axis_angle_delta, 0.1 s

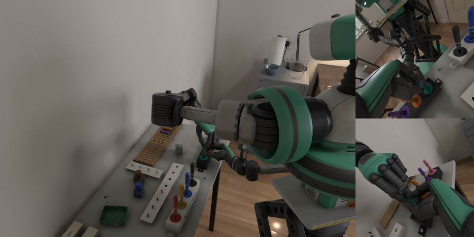R 410 233 73, 44 87 -21, 89 -45 1, 7, tips 17 35 124, 25 57 125, 8 57 125, -10 43 56, -22 42 51. L 413 237 110, 0 -1 -100, 78 62 -1, 2, tips 15 -38 124, 24 -55 126, 6 -55 125, -10 -43 56, -22 -41 51. Base. Camera -469 573 840, 82 -20 -54, -24 -97 0

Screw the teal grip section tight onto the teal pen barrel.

right position: -0.1 0.1 0.0; rotation: 0.51 -0.51 0.69 0.2; gripper: 0.0; thumb: 0.4 2.8 -1.2; index: -0.4 -1.6 -0.7; middle: -0.2 -1.2 -0.6; ring: 0.0 0.0 0.0; little: 0.0 0.0 0.0
left position: -0.1 -0.2 0.0; rotation: 0.00 0.02 -1.00 28.0; gripper: 0.0; thumb: 0.0 -1.6 -0.6; index: -0.2 1.0 -0.4; middle: 0.0 0.7 -0.3; ring: 0.0 0.0 0.0; little: 0.0 0.0 0.0
base: 0.0 0.0 0.0
